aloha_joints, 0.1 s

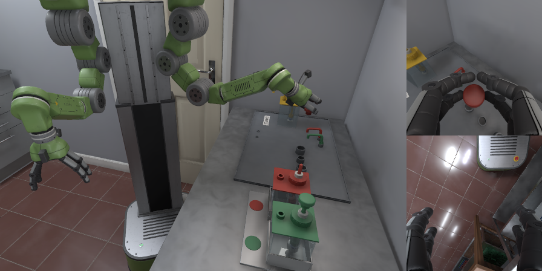R joints 13 -39 71 86 106 163 3, 373 -266 956, 0 0 -100, 0 100 0, 126, tips 18 -74 147, 18 74 147, -18 74 147, -18 -74 147. L joints 49 -31 70 77 109 95 -71, 253 653 1056, -19 80 -57, 97 23 0, 1, tips 18 11 143, 18 -7 141, -18 -24 146, -18 24 146. Torso joints 766. Base. Camera 1026 46 1454, -84 18 -52, 21 98 -1
[0.860, -0.547, 1.221, 1.351, 1.899, 1.663, -1.236, 0.01, 0.018, 0.011, 0.143, 0.018, -0.007, 0.141, -0.018, -0.024, 0.146, -0.018, 0.024, 0.146, 0.233, -0.677, 1.233, 1.501, 1.856, 2.850, 0.052, 1.00, 0.018, -0.074, 0.147, 0.018, 0.074, 0.147, -0.018, 0.074, 0.147, -0.018, -0.074, 0.147, 0.766, 0.000, 0.000, 0.000]

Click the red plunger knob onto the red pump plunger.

[0.822, -0.555, 1.223, 1.358, 1.896, 1.667, -1.238, 0.01, 0.018, 0.011, 0.143, 0.018, -0.006, 0.140, -0.018, -0.005, 0.140, -0.018, 0.005, 0.140, 0.233, -0.677, 1.235, 1.500, 1.856, 2.851, 0.052, 1.00, 0.018, -0.074, 0.147, 0.018, 0.074, 0.147, -0.018, 0.074, 0.147, -0.018, -0.074, 0.147, 0.766, 0.000, 0.000, 0.000]
